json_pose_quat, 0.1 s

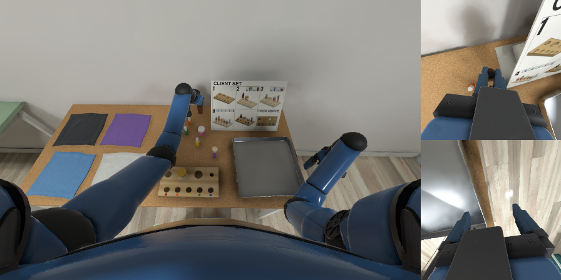R 395 -512 117, 0 0 -100, 0 -100 0, 94. L 768 63 166, 52 -24 -82, -42 -91 0, 16. Base. Head 0 58. Camera 99 0 827, 53 0 -85, 0 -100 0
{"right": {"position": [0.395, -0.512, 0.117], "rotation": [0.000, -1.000, 0.000, 0.000], "gripper": 0.094}, "left": {"position": [0.768, 0.063, 0.166], "rotation": [0.065, 0.931, -0.204, 0.295], "gripper": 0.016}, "base": [0.000, 0.000, 0.000], "head": [0.000, 1.011]}

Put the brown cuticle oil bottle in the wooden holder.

{"right": {"position": [0.394, -0.512, 0.117]}, "left": {"position": [0.742, 0.074, 0.188], "rotation": [0.061, 0.934, -0.192, 0.296], "gripper": 0.000}, "head": [-0.001, 1.011]}
